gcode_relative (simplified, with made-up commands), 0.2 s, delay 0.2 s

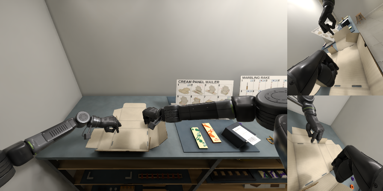R 518 -14 149, 15 16 -98, 74 64 22, 0, tips 21 44 80, 17 47 124, 6 44 74, -10 40 66, -22 39 60. L 516 164 72, 12 -30 -95, -33 89 -32, 0, tips 21 -44 80, 18 -47 124, 6 -44 74, -10 -40 66, -22 -39 60. Base. Head 0 35. Camera 81 1 650, 82 0 -57, 0 -100 0

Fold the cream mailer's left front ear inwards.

T1 G91 G1 X-1.2 Y21.4 Z-31.4 A-0.1 B0.3 C7.7 S0.0
T2 G91 G1 X-25.9 Y25.5 Z7.1 A0.0 B-1.5 C7.4 S0.0
